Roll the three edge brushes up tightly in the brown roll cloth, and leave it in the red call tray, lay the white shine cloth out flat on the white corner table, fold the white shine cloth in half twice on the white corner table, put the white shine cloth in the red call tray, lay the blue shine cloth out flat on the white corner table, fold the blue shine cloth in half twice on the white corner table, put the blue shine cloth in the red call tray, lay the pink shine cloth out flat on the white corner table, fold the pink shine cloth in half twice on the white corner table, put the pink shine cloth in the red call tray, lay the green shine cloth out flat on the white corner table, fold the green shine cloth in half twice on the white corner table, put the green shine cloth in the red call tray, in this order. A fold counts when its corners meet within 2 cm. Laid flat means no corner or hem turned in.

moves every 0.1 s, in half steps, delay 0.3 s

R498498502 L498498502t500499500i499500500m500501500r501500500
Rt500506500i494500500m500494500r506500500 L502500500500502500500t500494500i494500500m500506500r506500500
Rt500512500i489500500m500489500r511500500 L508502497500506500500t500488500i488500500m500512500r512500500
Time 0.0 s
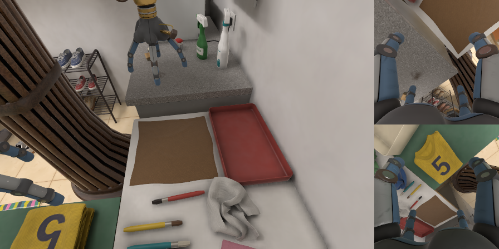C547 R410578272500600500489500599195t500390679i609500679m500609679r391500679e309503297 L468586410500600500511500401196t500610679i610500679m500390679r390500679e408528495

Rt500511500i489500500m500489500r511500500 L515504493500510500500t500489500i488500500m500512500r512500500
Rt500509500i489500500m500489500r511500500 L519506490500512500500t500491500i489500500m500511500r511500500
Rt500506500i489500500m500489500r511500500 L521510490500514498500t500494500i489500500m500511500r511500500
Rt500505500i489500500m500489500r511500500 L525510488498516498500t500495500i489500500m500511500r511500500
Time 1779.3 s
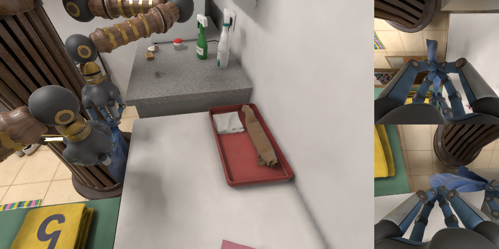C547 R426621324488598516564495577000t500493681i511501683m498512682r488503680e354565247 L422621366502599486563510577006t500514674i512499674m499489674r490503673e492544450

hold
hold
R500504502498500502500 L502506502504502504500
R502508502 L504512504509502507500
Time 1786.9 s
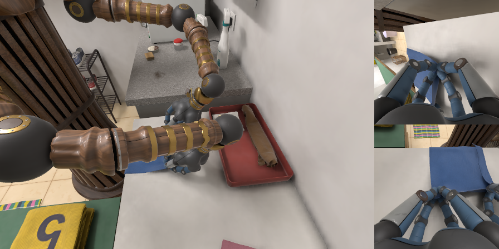C547 R482638328436576509554537575000t500493681i511501683m498512682r488503680e433553290 L479641373438579501552539576006t500514674i512499674m498489674r490503673e493560469

R514498503 L516500503
R510498503 L510500503e501496484
Le501496486
hold
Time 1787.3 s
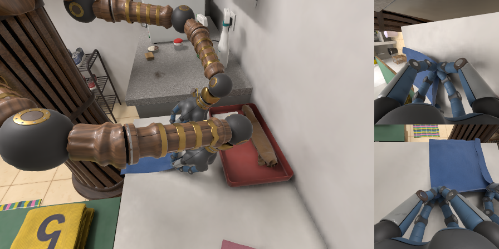C547 R487639329436576509554537575000t500493681i511501683m498512682r488503680e436555295 L484641373437578501551540576006t500514674i512499674m498489674r490503673e493561468

hold
R498498500500500502500
hold
Le501492486
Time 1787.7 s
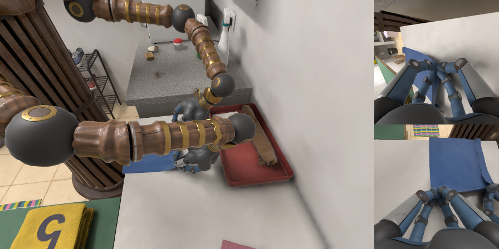C547 R488639329436576509554537575000t500493681i511501683m498512682r488503680e436554296 L485641373438578502551540576006t500514674i512499674m498489674r490503673e493560467

L498498500e504470478
Le504452476
Le504452474
Re507500511 Le502454472
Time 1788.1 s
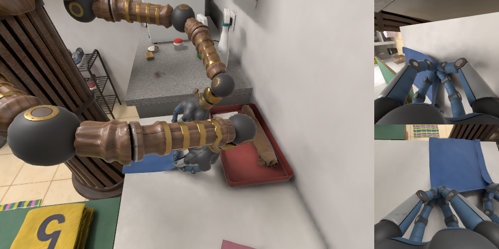C547 R488639329435575509554537575000t500493681i511501683m498512682r488503680e437555296 L485641373438578502551539576006t500514674i512499674m498489674r490503673e493556466

R498498500e507500511 Le500456470
Le497458468
Le496468470
Le496472472
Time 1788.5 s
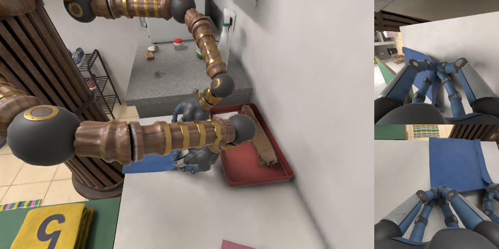C547 R488639329435575509554537575000t500493681i511501683m498512682r488503680e437554297 L485641373438578502551539576006t500514674i512499674m498489674r490503673e494545462

Le496472472
hold
hold
hold
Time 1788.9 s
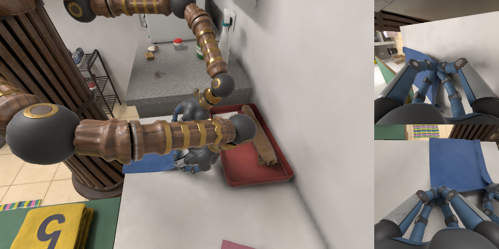C547 R488639329435575509554537575000t500493681i511501683m498512682r488503680e437554297 L485641373437578501551540576006t500514674i512499674m498489674r490503673e493541460

hold
hold
L498498504500496498500
R498498500 L498498504500490498500e502514520
L500498504500484498500e503524532
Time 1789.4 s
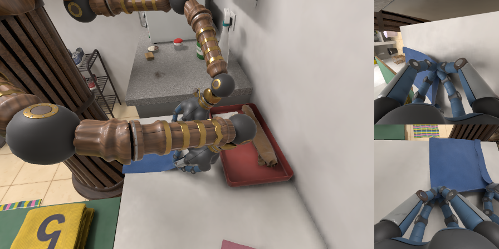C547 R488639329435575509554537575000t500493681i511501683m498512682r488503680e437554297 L485641373438578502551539576006t500514674i512499674m498489674r490503673e493539459

L500498506500480498500
L498496506500476496500
R498498500 L498496506500474496500
R498498500 L498498506500474496500
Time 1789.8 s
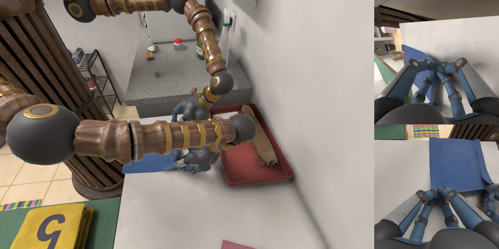C547 R488639329435575509554537575000t500493681i511501683m498512682r488503680e437554296 L485641373439579496545539581006t500514674i512499674m498489674r490503673e494540466

R500498500 L500498506500476496500
L500498504500478496500
L498498504500480498500
L498498504500484498500e499492514
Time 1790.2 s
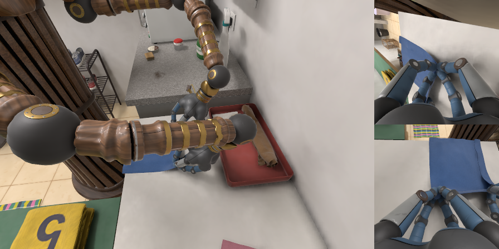C547 R488639329435575509554537575000t500493681i511501683m498512682r488503680e437554297 L486641374443581485530537588006t500514674i512499674m498489674r490503673e494538475

L498498504500488498500
hold
L498500502500498500500
hold
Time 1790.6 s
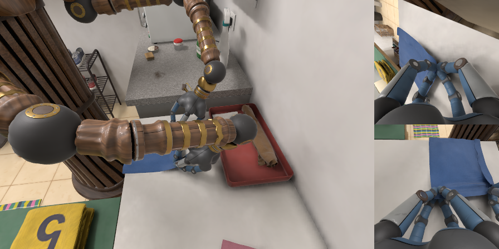C547 R489639329435575509554537575000t500493681i511501683m498512682r488503680e437554297 L486640374447582478519537591006t500514674i512499674m498489674r490503673e493535479

R498498500 L498498500
hold
hold
hold
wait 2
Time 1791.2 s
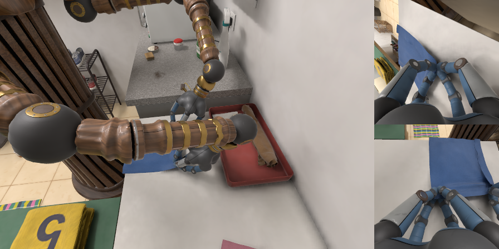C547 R489639329435575509554537575000t500493681i511501683m498512682r488503680e437554297 L486641374448582476517537591006t500514674i512499674m498489674r490503673e493535480

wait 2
L498498502500494498500
R498498500 L498498504500488498500
L498498506500484498500
R500498502 L498498504500480496500
L498498506500476496500e496480520
R500498500 L498496506500474496500
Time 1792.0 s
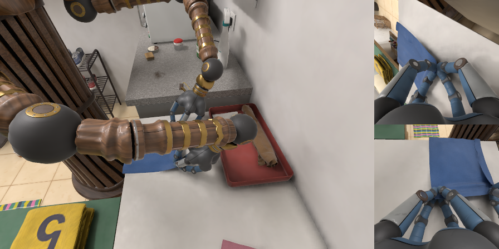C547 R489639329435575509554537575000t500493681i511501683m498512682r488503680e437554297 L486641375451583473510537592006t500514674i512499674m498489674r490503673e493533483

L498496506500474496500
L498498506500474496500
R498498500 L498498506500476496500
R500498500 L498498506500480496500
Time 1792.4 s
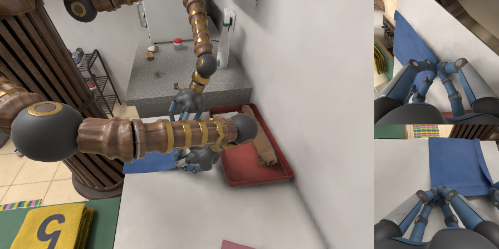C547 R489639329435575509554537575000t500493681i511501683m498512682r488503680e438554298 L486640375459584464494537593006t500514674i512499674m498489674r490503673e492527488

L498498504500484498500
L498498504500488498500
hold
L498498502
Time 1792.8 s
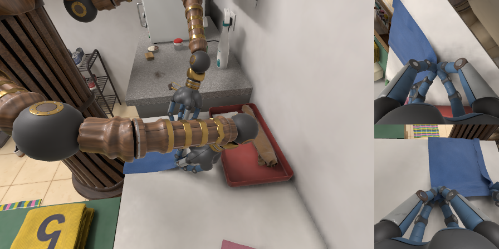C547 R490639329435575509554537575000t500493681i511501683m498512682r488503680e438554298 L487640376467585458480537591006t500514674i512499674m498488674r490503673e490522490

hold
hold
Le502516504
Le503532514
Le504548522
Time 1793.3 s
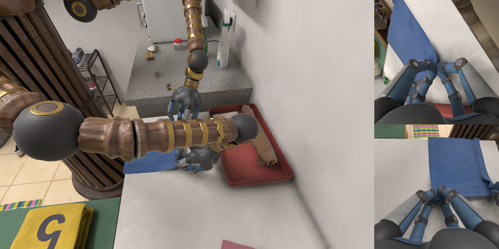C547 R490639329435575509554537575000t500493681i511501683m498512682r488503680e438554298 L487640376469585457478538590006t500514674i512499674m498488674r490503673e490521491

Le502554528
Le502558524
Le500558524
Le498564526
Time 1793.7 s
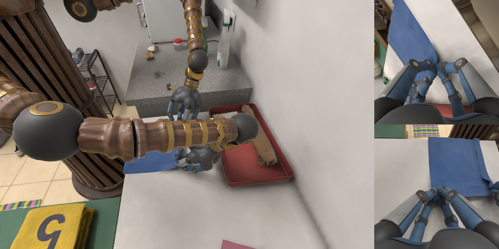C547 R490639329435575509554537575000t500493681i511501683m498512682r488503680e438554298 L487640376469585457479538590006t500514674i512499674m498488674r490503673e490528495

hold
hold
hold
hold
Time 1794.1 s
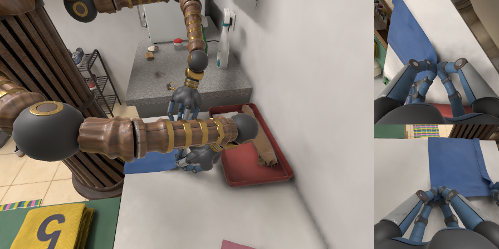C547 R490639329435575509554537575000t500493681i511502683m498512682r488503680e438554298 L487640376469585457479538590006t500514674i512499674m498488674r490503673e490539501

L498498502
L498498504
L500500504
L500500504
Lt500494496i488501493m502511493r509497494
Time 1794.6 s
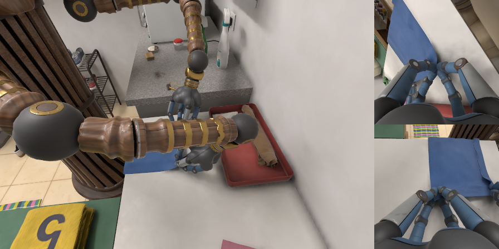C547 R490639329435575509554537575000t500493681i511502683m498512682r488503680e438554298 L487640377469585457479537590006t500514674i512499674m498488674r490503673e490539501

Lt500503501i502501500m502498500r496497501
Lt500510504i511501504m502488504r486497505
Lt500511504i513501505m502487505r485497506
Lm500489504r487498505
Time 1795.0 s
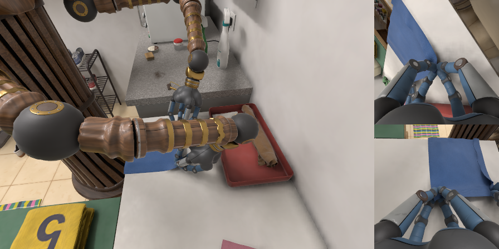C547 R490639329435575509554537575000t500493681i511502683m498512682r488503680e438554298 L487640377469585457479538590007t500514675i513499674m498488674r490503673e490539501

Lt500503501i505500502m500495502r495500502
L498496500i501500500m500499500
hold
Lr501500500
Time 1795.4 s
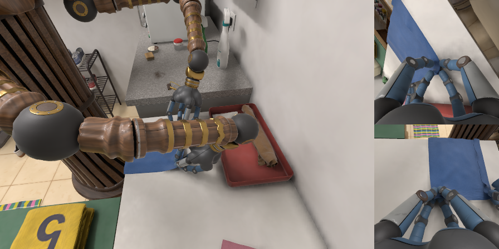C547 R490639329435575509554537575000t500493681i511502683m498512682r488503680e438554298 L487641377469585457479537590031t500525679i525500679m500475679r475500679e490539501

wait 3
L498496502
L502498506
L505498510502498498500
L507498513504498498500
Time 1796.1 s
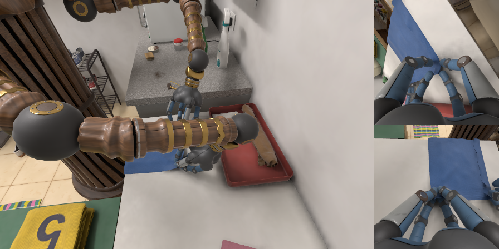C547 R490639329435575509554537575000t500493681i511502683m498512682r488503680e438554298 L487640377469585457479537590031t500525679i525500679m500475678r475500679e489538502

L509498515506500498500
L509500515506500496500
L507500511506500496500
L503498508506500496500i501500500m500499500r499500500
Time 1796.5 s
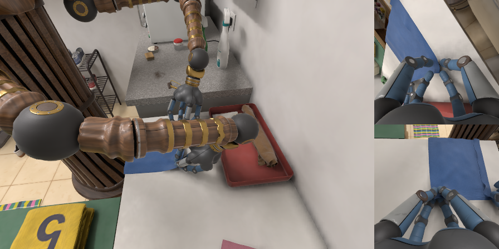C547 R490639329435575509554537575000t500493681i511502683m498512682r488503680e438554298 L489640380470586459478536591031t500525679i525500679m500475678r475500679e489537502

L500490506506500496500
L500482502506500496500
L500474500507500493500
L498466500509500493500
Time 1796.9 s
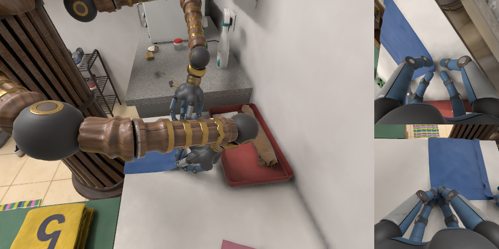C547 R490639329435575509554537575000t500493681i511502683m498512682r488503680e438554298 L491640382473589462479533592031t500525679i525500679m500475678r475500679e489533502

L498460500509500493500e500458474
L498462500509502493500e498458476
L498468500508500495500e498470480
L498476498506500498500e501482482
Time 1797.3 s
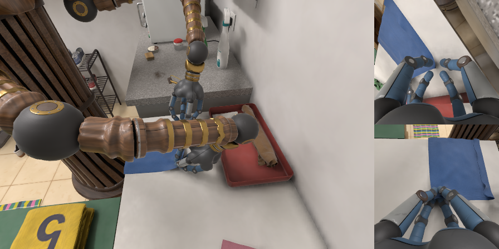C547 R490639329435575509554537575000t500493681i511502683m498512682r488503680e438554298 L491634383477592468481528594032t500525679i526500679m500474678r474500679e489524498

hold
L498496500
hold
hold
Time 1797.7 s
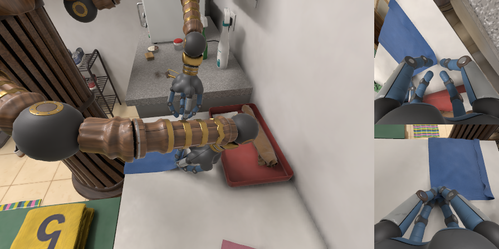C547 R490639329435575509554537575000t500493681i511502683m498512682r488503680e438554298 L491628383480594472482524595032t500525679i526500679m500474678r474500679e488518495

hold
hold
hold
L496498498
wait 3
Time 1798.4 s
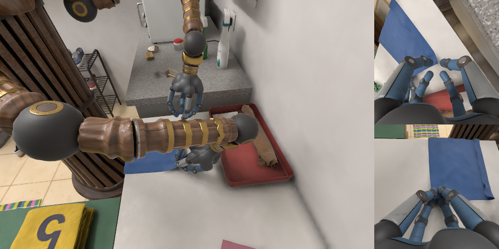C547 R490639329435575509554537575000t500493681i511502683m498512682r488503680e438554298 L491628383480594473482524595032t500525679i526500679m500474678r474500679e488518496

Le504520500
Le505536512
L498500500e505548518
R498498500 Le505556518
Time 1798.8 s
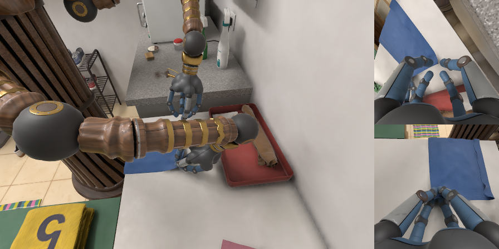C547 R490639329435575509554537575000t500493681i511502683m498512682r488503680e438554298 L491628383480594473482524595032t500525679i526500679m500474678r474500679e488519496

Le505558516
Le504544506
hold
hold
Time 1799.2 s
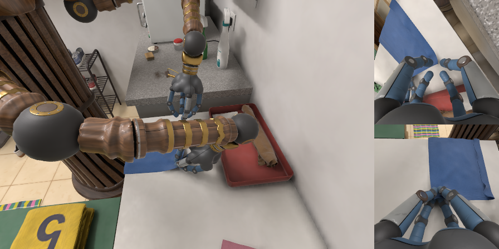C547 R490639329435575509554537575000t500493681i511502683m498512682r488503680e438554298 L491628383480594472482524595032t500525679i526500679m500474678r474500679e489529500

hold
R498500500t500524484m502464474 L496498500500502498500t500504500i503500500m500497500r497500500
R500502502500498498500t500516489i474498482m502474481r524497484 L494496500500506498500t500509500i509500500m500491500r491500500
R500504502t500500497i493498493m502491491r508497493 L492496499500508500500t500514500i514500500m500486500r486500500
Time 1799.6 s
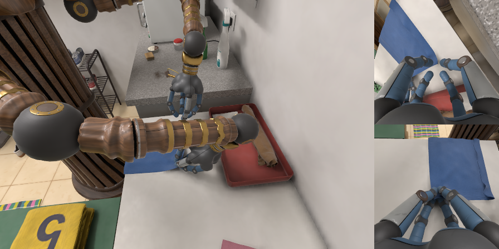C547 R490639329435575509554537575000t500493681i511502683m498512682r488503680e438555298 L491628383480594473482524595032t500525679i526500679m500474678r474500679e489531501

R498504502t500500498i496498496m502495496r505497498 L490496499502510500500t500517500i517500500m500483500r482500500
Rt500494499i502499497m502501498r499497499 L488496499502510498500t500516500i517500500m500483500r483500500
R498498500t500487499i507500496m502508498r494497498 L488496499502512498500
R498496500t500486497i513500495m502514498r489497497 L488496499502514498500
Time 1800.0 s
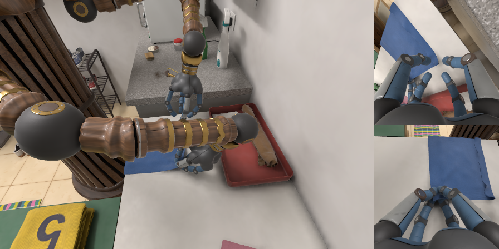C547 R490640329435576509554537576002t500490680i513500681m498512680r487502680e438555299 L490628383479594474488524596058t500539679i538500679m500462678r462500679e489531500

Rt500486498m501514499r488499498 L486496499502514498500
Rt500496500i506500501m500507501r494500501 L484494499504514498500
R498496500t500501501m500501501 L484494499504516498500
R498496500500500498500i498500502m500498501r501501501 L484494499502518498500e504500480
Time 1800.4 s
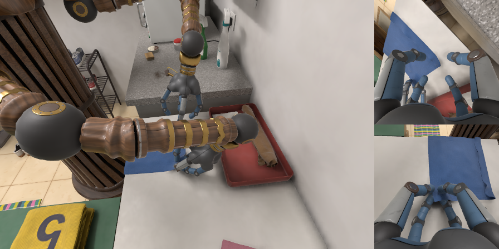C547 R490640329435576509554537576027t500476678i522500676m501522677r478499677e438555299 L488627383478595477498523597080t500550679i550500679m500450678r451500679e490531498

R498498500500500496500 L484494499502518498500e504500480
R500498500502500494500t500501500 L484494499502518498500e504498478
R502498502502500494500r501500500 L484494499504518498500e504500480
R506498502 L482494499504518498500e504502480
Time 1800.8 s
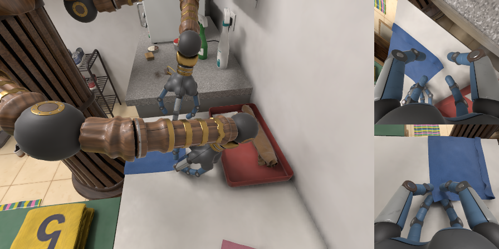C547 R490640329436577509554536576027t500477679i523500679m500523678r476500679e438554298 L484626383477596482511521597080t500550679i550500679m500450678r450500679e490529495

R508498501500500496500 L482494497502518498500e504502478
R510498503502500494500 L484494499502518498500
R512498503502500494500 L484494499504518498500
R512498501500500494500 L482494497504518498500
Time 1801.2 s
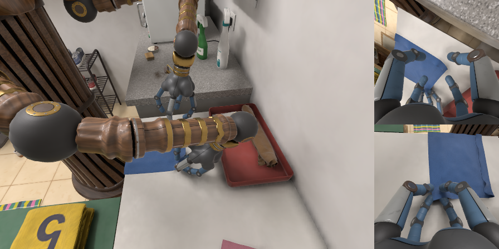C547 R492640330439579509555534576026t500477679i523500679m500523678r477500679e438554298 L481625383476596488525518595080t500550679i550500679m500450678r450500679e491528491

R512500501500500494500 L482494497502518498500
R512498501502500494500 L484494499502518498500
R512498503502500494500 L484496501502516498500
R510498503499500492500 L486496499502516498500e502496478
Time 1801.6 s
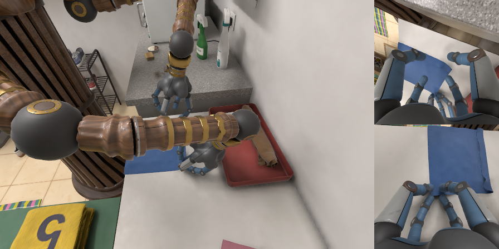C547 R496640330443581509557531576026t500477679i523500679m500523678r477500679e438553298 L478624382477597493538516591080t500550679i550500679m500450678r450500679e491528488

R508498501499500492500 L486494499504516498500
R506498500501500492500 L486494499504514498500
R504498502501500492500t500497500i503500500m500503500r496500500 L486496499502512498500
R502488502501500492500t500496500i504500500m500504500 L488496499502512498500
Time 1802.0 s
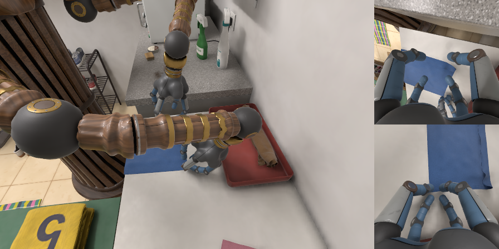C547 R499640330447584510558528576026t500477679i523500679m500523678r477500679e438553298 L475623382478597498550514586080t500550679i550500679m500450678r450500679e492526484

R502478502501500490500e491482487 L488496501502512498500
R500468500501502488500e488474479 L490496501502510498500
R498460500501502486500e484474473 L490496501500508498500
R496460500503500486500e484478473 L492496499500506500500
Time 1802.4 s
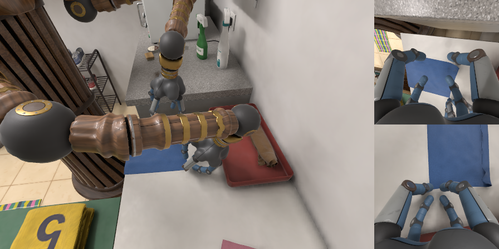C547 R500638331452587510560524577033t500474679i526500679m500526678r474500679e436550295 L473623382479598501558512581080t500550679i550500679m500450678r450500679e492525482

R498466500503500488500t500497500i503500500m500503500r497500500e486476479 L496496500502504500500
R494478500501500490500t500491500i509500500m500509500r491500500e486488481 L496500500
R490484501499500488500t500486500i514500500m500514500r486500500e484490479
R486488499499500488500t500487500i513500500m500513500r486500500
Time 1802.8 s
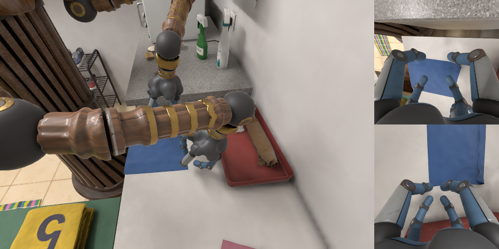C547 R500630330462592512562516577035t500473679i527500679m500527678r473500679e431543287 L471622382480598503562511578080t500550679i550500679m500450678r450500679e492525481

R480488500497498488500
R474488498497498488500
R472490498497500488500
R468492499499500488500
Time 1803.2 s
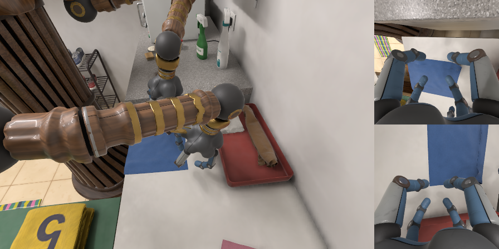C547 R498628330470595510563512577064t500458679i541500679m500541678r459500678e426539281 L471622382480598503562510578080t500550679i550500679m500450678r450500679e492525480

R466492501499498490500
R466492499497498490500e472486476
R468494499497500490500e472482478
R468496499497500492500
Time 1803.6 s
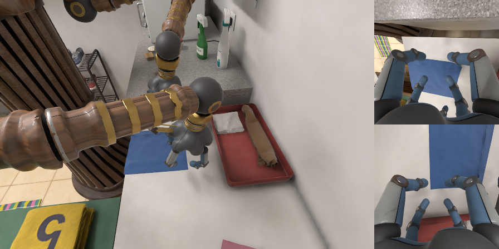C547 R492626330478597508563508577066t500457679i542500679m500542678r457500679e418536273 L471622382480598503562510578080t500550679i550500679m500450678r450500679e492525480

R470496498497500492500t500497500i504500500m500504500r497500500
R470498502497500492500t500491500i510500500m500510500r491500500
R468502507500498494500t500486500i515500500m500515500r486500500
R467506509498498494500t500487500i514500500m500514500r486500500
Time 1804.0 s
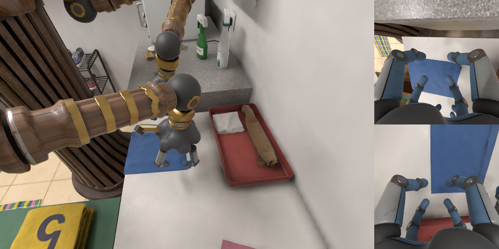C547 R485626329486599505563505577067t500456679i543500679m500543678r456500679e411532268 L471622382480598503562510578080t500550679i550500679m500450678r450500679e492525480

R465508515497500492500
R463510517497500492500e485498489
R461512519498500494500e489496493
R464514521498500494500e492500495
